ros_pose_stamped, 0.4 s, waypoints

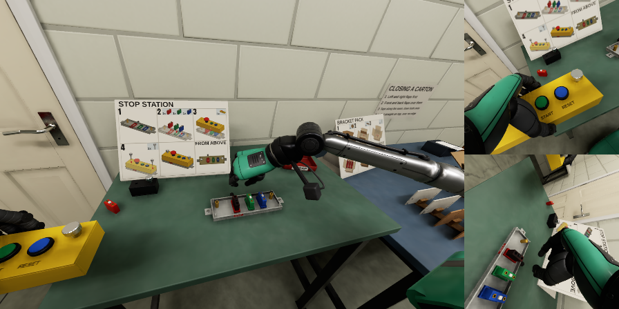R 451 -196 989, 45 -8 -89, 19 98 1, 9, tips 16 30 123, 16 64 124, 7 43 73, -10 40 65, -21 39 59. L 383 233 1012, -6 -30 -95, -99 16 1, 68, tips 16 -4 124, 21 -88 125, 4 -88 125, -13 -87 122, -28 -87 108. Base. Camera 152 -33 1298, 78 -33 -53, -36 -93 5
right_pose: {position: {x: 0.4514, y: -0.1957, z: 0.9894}, orientation: {x: 0.093, y: 0.968, z: -0.017, w: 0.233}}
right_gripper: {position: 0.0087}
right_thumb: {thumb_x: 0.0157, thumb_y: 0.0297, thumb_z: 0.1232}
right_index: {index_x: 0.0160, index_y: 0.0637, index_z: 0.1241}
right_middle: {middle_x: 0.0065, middle_y: 0.0432, middle_z: 0.0734}
right_ring: {ring_x: -0.0099, ring_y: 0.0403, ring_z: 0.0650}
right_little: {little_x: -0.0210, little_y: 0.0389, little_z: 0.0589}
left_pose: {position: {x: 0.3827, y: 0.2332, z: 1.0120}, orientation: {x: 0.639, y: -0.753, z: 0.099, w: 0.121}}
left_gripper: {position: 0.0684}
left_thumb: {thumb_x: 0.0155, thumb_y: -0.0043, thumb_z: 0.1244}
left_index: {index_x: 0.0214, index_y: -0.0877, index_z: 0.1252}
left_middle: {middle_x: 0.0042, middle_y: -0.0878, middle_z: 0.1251}
left_ring: {ring_x: -0.0127, ring_y: -0.0871, ring_z: 0.1219}
left_little: {little_x: -0.0279, little_y: -0.0874, little_z: 0.1085}
base: {forward: 0.0000, left: 0.0000, turn_left: 0.000}

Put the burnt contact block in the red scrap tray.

right_pose: {position: {x: 0.4524, y: -0.1839, z: 0.9747}, orientation: {x: 0.066, y: 0.963, z: -0.019, w: 0.262}}
right_gripper: {position: 0.0135}
right_thumb: {thumb_x: 0.0148, thumb_y: 0.0267, thumb_z: 0.1242}
right_index: {index_x: 0.0150, index_y: 0.0677, index_z: 0.1251}
right_middle: {middle_x: 0.0064, middle_y: 0.0432, middle_z: 0.0738}
right_ring: {ring_x: -0.0098, ring_y: 0.0403, ring_z: 0.0655}
right_little: {little_x: -0.0214, little_y: 0.0389, little_z: 0.0594}
left_pose: {position: {x: 0.3827, y: 0.2317, z: 1.0133}, orientation: {x: 0.642, y: -0.751, z: 0.099, w: 0.119}}
left_gripper: {position: 0.0533}
left_thumb: {thumb_x: 0.0155, thumb_y: -0.0333, thumb_z: 0.1214}
left_index: {index_x: 0.0214, index_y: -0.0705, index_z: 0.1241}
left_middle: {middle_x: 0.0044, middle_y: -0.0813, middle_z: 0.1245}
left_ring: {ring_x: -0.0125, ring_y: -0.0839, ring_z: 0.1219}
left_little: {little_x: -0.0279, little_y: -0.0863, little_z: 0.1087}
base: {forward: 0.0000, left: 0.0001, turn_left: 0.000}
